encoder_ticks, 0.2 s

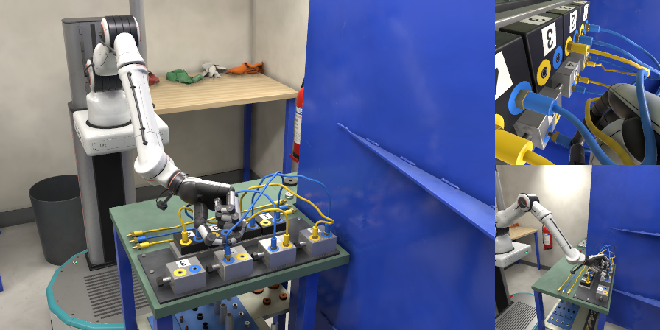R joints 0 53 88 -45 -46 -25, 884 114 107, 88 -8 -47, 9 100 0, 0, tips 24 56 154, 27 73 157, 9 64 89, -14 61 79, -31 59 72. Torso joints 590. Base. Camera 1834 -303 787, -82 40 -41, 43 90 2
2048,2646,3050,1535,1523,1760,0,24,56,154,27,73,157,9,64,89,-14,61,79,-31,59,72,590,0,0,2048

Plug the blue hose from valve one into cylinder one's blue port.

2049,2653,3049,1546,1513,1752,0,29,80,140,32,49,140,9,64,89,-14,61,79,-30,59,72,589,0,0,2048
